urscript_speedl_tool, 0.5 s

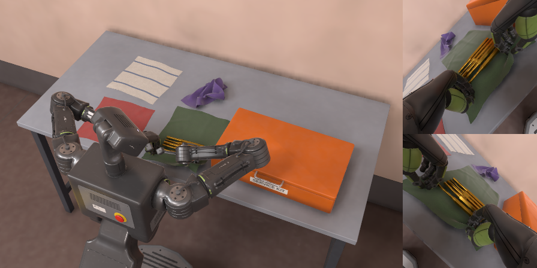R -93 1549 1230, -3 100 0, 21 1 98, 0, tips 16 47 119, 20 61 124, 4 63 123, -12 63 121, -28 65 109. L -244 1548 1300, 1 100 -3, -64 -1 -77, 1, tips 16 -43 121, 21 -57 124, 5 -60 124, -13 -58 122, -28 -60 109. Base. Camera 1562, -2 74 67, 100 2 0

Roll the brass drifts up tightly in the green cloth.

speedl(in_tool([0.001, 0.004, -0.002, 0.00, 0.00, 0.00]), a=5) # right
rq_move(255) # right
set_thumb([0.000, 0.005, 0.000]) # right
set_index([0.001, -0.005, 0.000]) # right
set_middle([0.000, -0.005, -0.001]) # right
set_ring([0.000, -0.005, 0.000]) # right
set_little([0.000, -0.005, 0.000]) # right
speedl(in_tool([0.000, -0.003, 0.001, 0.00, 0.00, 0.00]), a=5) # left
rq_move(255) # left
set_thumb([0.000, -0.017, 0.000]) # left
set_index([0.000, 0.018, 0.000]) # left
set_middle([-0.001, 0.014, 0.000]) # left
set_ring([0.000, 0.015, 0.000]) # left
set_little([0.000, 0.015, 0.000]) # left
set_base([0.000, 0.000, 0.000])
